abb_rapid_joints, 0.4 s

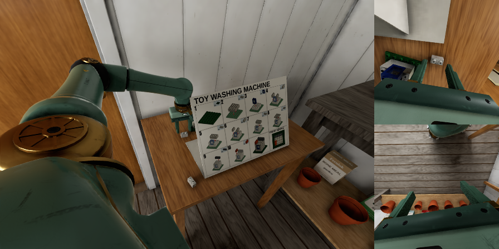R joints 103 55 -84 122 -125 118 -153, 430 -227 965, 0 0 -100, 0 100 0, 110. L joints 87 81 -97 96 109 -82 110, 435 502 801, 1 0 -100, -94 33 -1, 46. Torso joints 255. Base. Head 55 42. Camera 150 69 1296, 43 61 -67, 82 -57 0
T_ROB_R: MoveAbsJ [102.6,54.9,-83.6,122.0,-125.2,118.2,-152.5], vmax, fine, tool0;
T_ROB_R: g_MoveTo 110.0;
T_ROB_L: MoveAbsJ [87.2,80.9,-96.6,95.5,108.7,-82.0,110.0], vmax, fine, tool0;
T_ROB_L: g_MoveTo 45.6;
Set_torso [255.1];
Set_base [0.0,0.0,0.0];
Set_head [54.9,41.9];

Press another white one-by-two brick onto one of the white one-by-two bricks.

T_ROB_L: MoveAbsJ [85.0,79.8,-97.3,94.2,106.9,-78.4,108.8], vmax, fine, tool0;
